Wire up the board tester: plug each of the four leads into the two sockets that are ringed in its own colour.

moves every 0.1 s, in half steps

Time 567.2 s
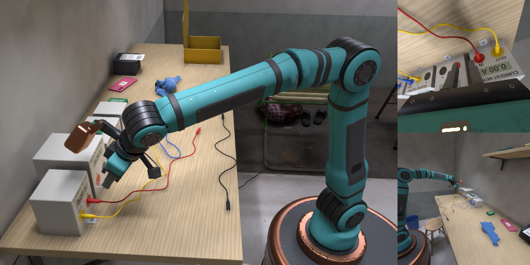C534 R446650416452586517468500405025

R589492632500564500500
R590498636500564500500
R591500636502564500500
R591500636502564500500
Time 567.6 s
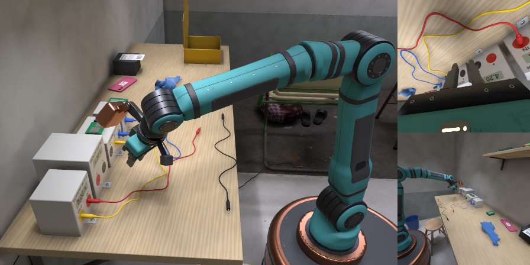C534 R459650437460586531437500422025

R591500634502564500500
R591500634500564498500
R593500633500564498500
R593500633500564498500
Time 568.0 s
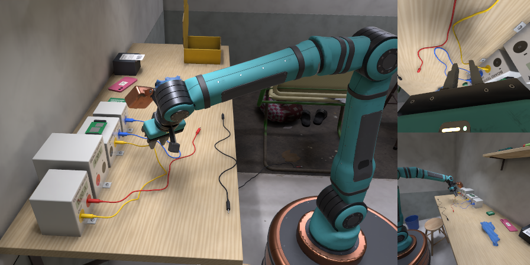C534 R473650458474586543415500448025

R593500633502564498500
R591500634502564500500
R591502634502562500500
R591504632500562500500
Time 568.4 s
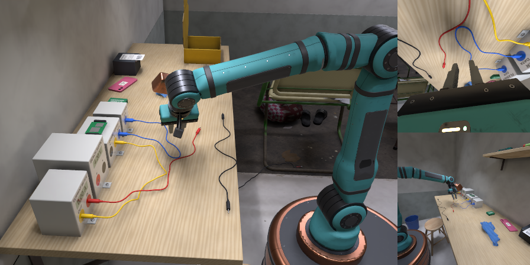C534 R487650479490586549402499480025

R591510628500562498500
R579526613500560498500
R564542593500556498500
R542552565502546498500
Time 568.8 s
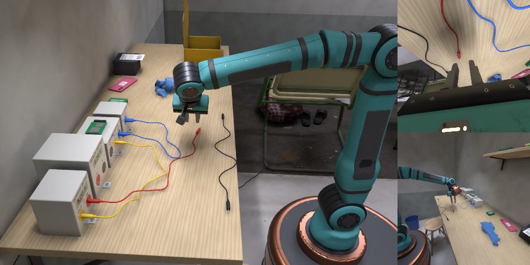C534 R499654497506587549401500513025

R525548539502534500500
R512534519502522500500
R507520507
R504510503
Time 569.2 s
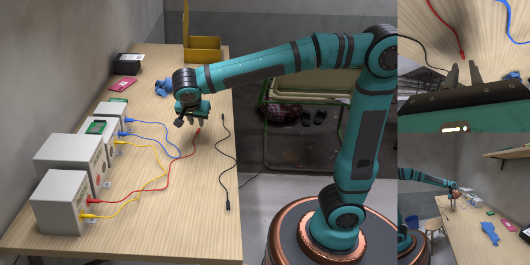C534 R502660502514586548404500528025

hold
hold
hold
R503518508
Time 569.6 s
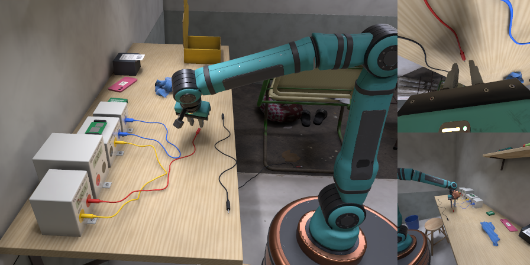C534 R502661503514586548404500529025

R506536515498502500500
R506548517
R506546515
R505534509
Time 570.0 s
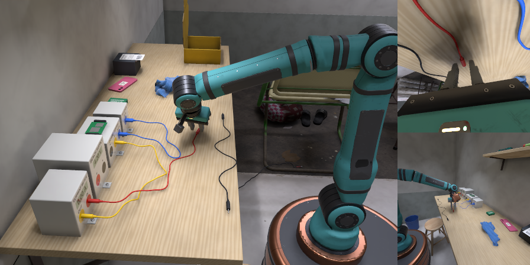C534 R502668505515587547404500530025

R505522505
hold
R502504502
R502500502
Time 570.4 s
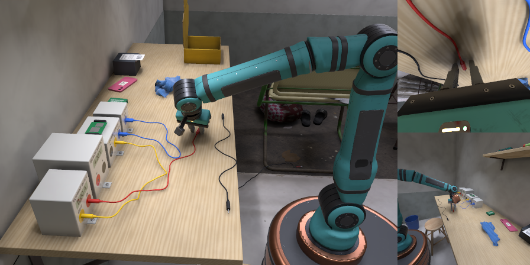C534 R503670506515587547404500530025

R502498502500500500475
hold
R502498500
hold
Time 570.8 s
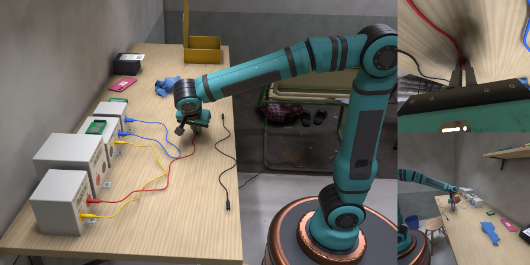C534 R503671506515587547404500530009

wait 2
R502482500500492500500
R500464500500484500500
R498430496500468500500
R490406487500456500500
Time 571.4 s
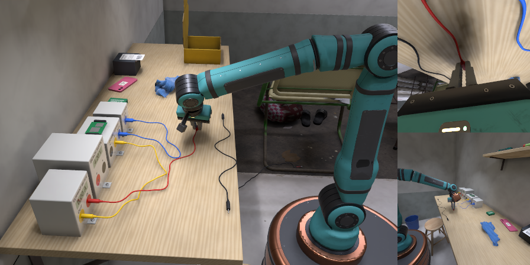C534 R502665505510587549402501520009

R473396459500444500500
R453402429500438502500
R433432398500436502500
R420462379500434502500
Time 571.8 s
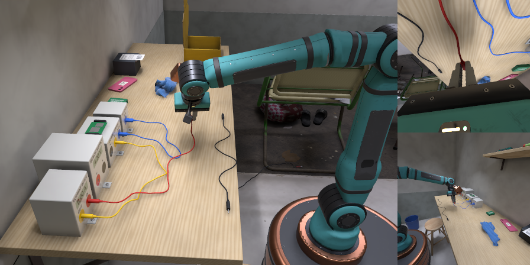C534 R495651494494587550401500487009

R413488368500434502500
R410498364500432502500
R410502362500432502500
R412504360498432500500
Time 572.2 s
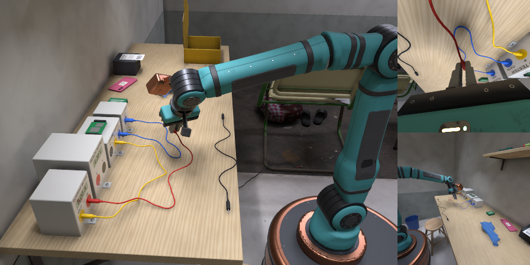C534 R481650473476586545412501452009

R412504360498432500500
R412504360498432500500
R412504360498432502500
R412502360498432502500
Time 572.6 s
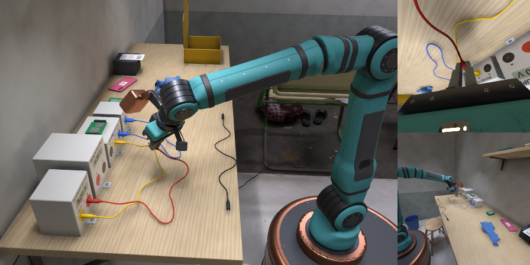C534 R468651451462586533436501424009

R412506360498432502500
R411512366498434502500
R411530388498434500500
R417544416498438500500
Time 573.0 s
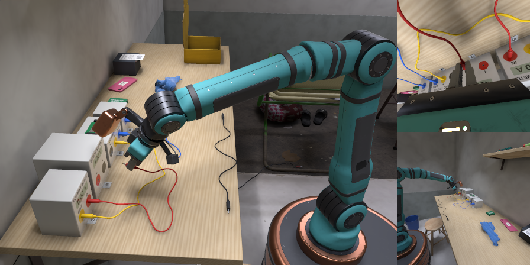C534 R454653430453586518467502406009

R425550451498444500500
R439542477496454502500
R455528494496466502500
R468514502498478502500
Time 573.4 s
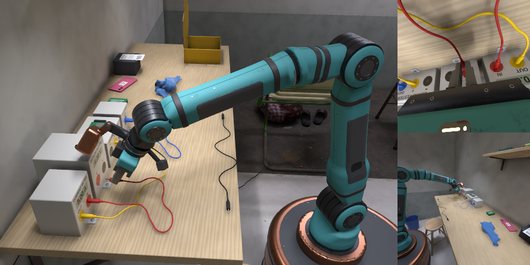C534 R444660425450586505491500400009

R480504502
hold
R496498500
hold
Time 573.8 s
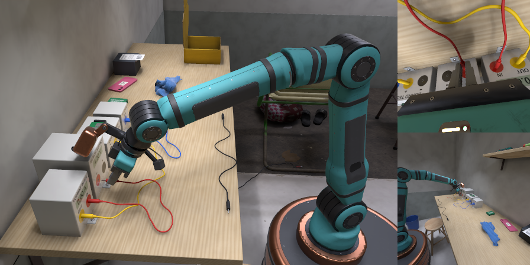C534 R442661425449586503495500400009

R500498502
hold
hold
R502496502
hold
R502494504
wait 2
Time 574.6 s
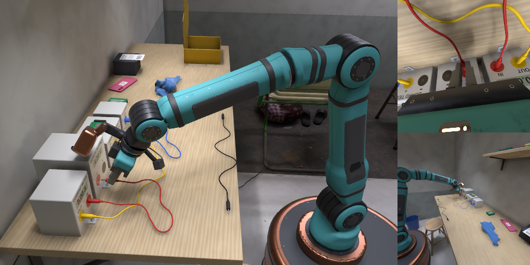C534 R442660426449586503495500400009

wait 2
R498498500
R496498500
R492498501
R490496501
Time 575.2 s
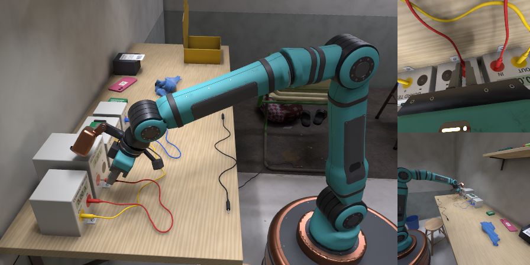C534 R441661426449586503494500400009

R486496502
R480498502
R470500504
R462502505
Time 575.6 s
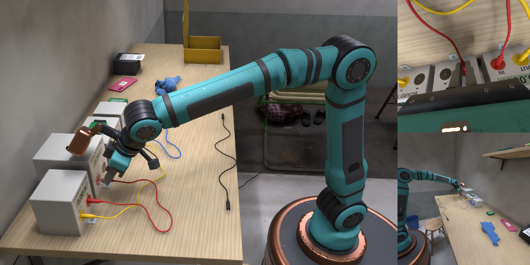C534 R438660426449586503495500400009

R468500504
hold
R490500503
R496498502
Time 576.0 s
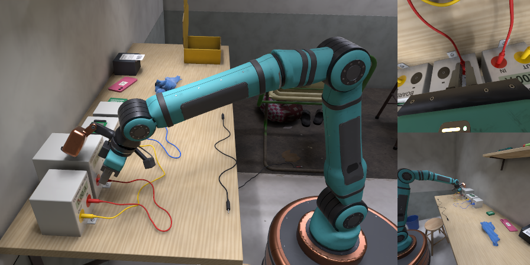C534 R436660426451587503495501400009

R498498502
hold
hold
R500498502
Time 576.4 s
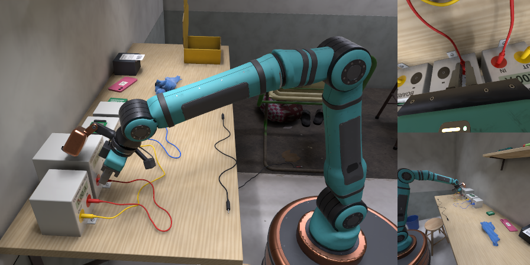C534 R436660426450587503495500400009

R502498504
hold
R502498504500500502516
hold
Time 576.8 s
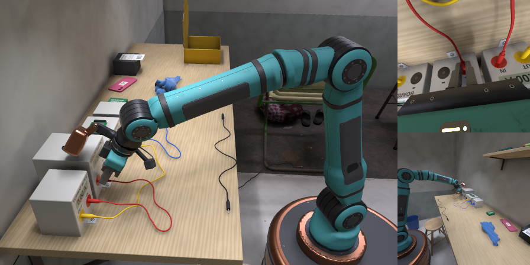C534 R436661426450586503495500400021

R502498502500500500500
R504496501
hold
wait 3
R510478501
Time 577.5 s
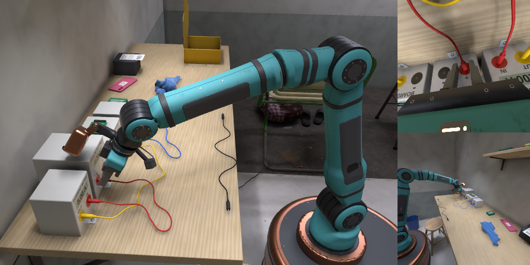C534 R436661426450586503495500400025

R520460500
R538444497
R556440497
R574448495
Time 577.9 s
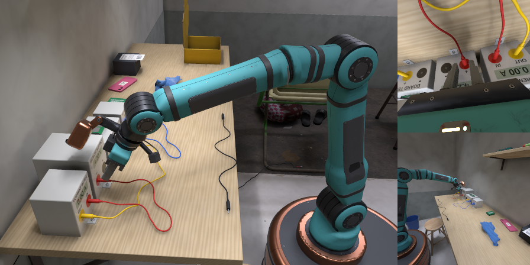C534 R441654426450586503495500400025

R590460495
R600474494500492500500
R604486493500482500500
R606494493500468500500
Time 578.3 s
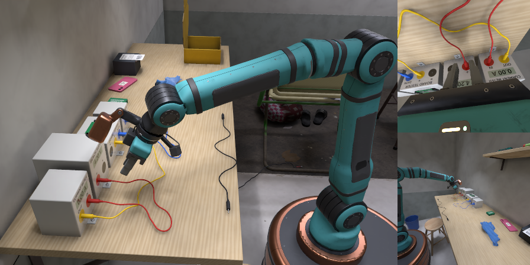C534 R455649425449586501498500400025

R608498491500454500500
R607500489500444498500
R607500489498436498500
R607500489498434498500
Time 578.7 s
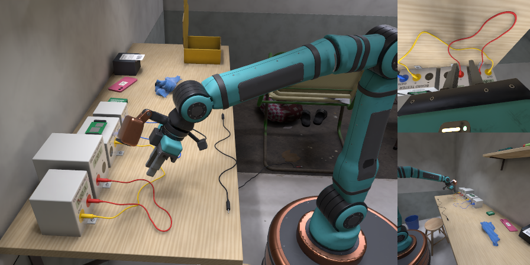C534 R472650423451586488525501403025

R609498488498432500500
R611498488500430500500
R612498490500430500500
R610500490500430498500
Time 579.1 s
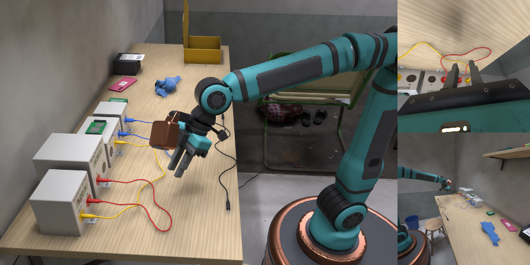C534 R489650422459586471559501419025

R609498488500430498500
R611500488500430498500
R611500488500430498500
R611506488500432498500
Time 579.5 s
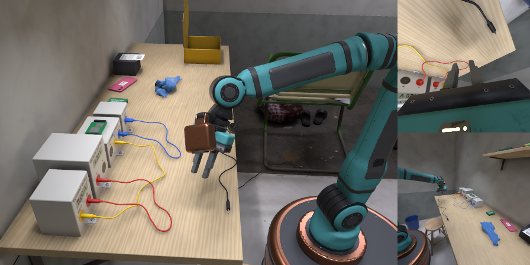C534 R506650420473587458585501447025

R607512487500432498500
R593528484500434498500
R572540483500440498500
R546548484500450496500
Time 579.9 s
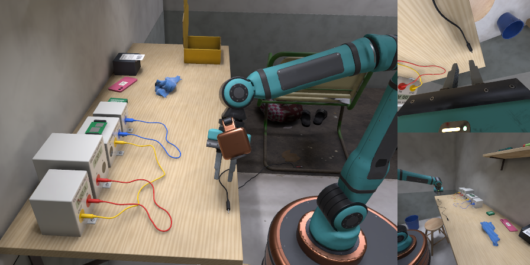C534 R521654418489587451598501480025

R525546487500464496500
R511534491500478498500
R503522494
hold
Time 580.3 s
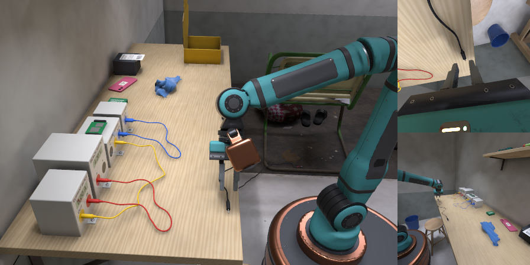C534 R524660416498587450600500496025

R502502498500498500500
hold
hold
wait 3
R502500500
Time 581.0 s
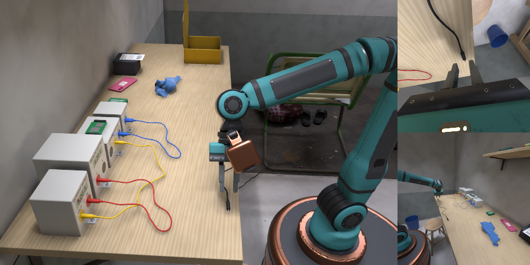C534 R524661416499587450600500497025

hold
hold
R501518492
R502536484
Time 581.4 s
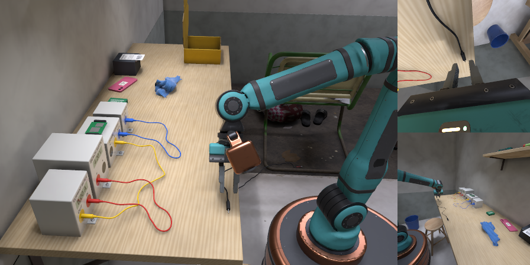C534 R524662416499587450600500497025

R502548482
R502546484
R501534490
R501522494
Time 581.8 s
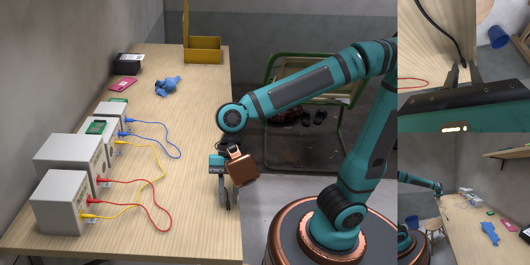C534 R524669413499587450600500497025

hold
hold
hold
R502498500500500500475
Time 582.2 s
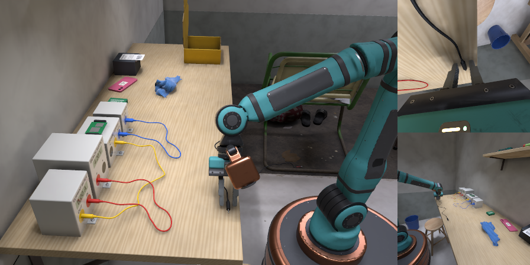C534 R524670413499587450600500497023

hold
hold
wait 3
R500484502500508500500
R500464502500516500500
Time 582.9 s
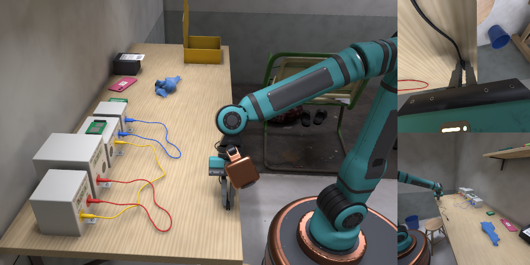C534 R524670413498587450600499496009

R494430503500532502500
R485404506500544502500
R456396518500554502500
R425404529500560500500
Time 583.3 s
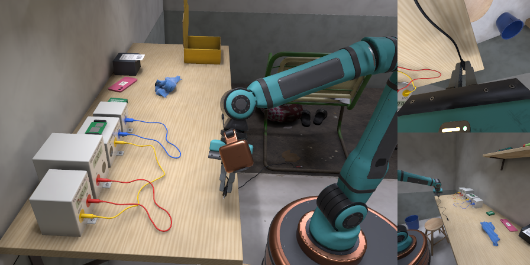C534 R520656414486587452596500473009

R394434541500562500500
R373464548500564500500
R363486551502564502500
R360498554502566502500
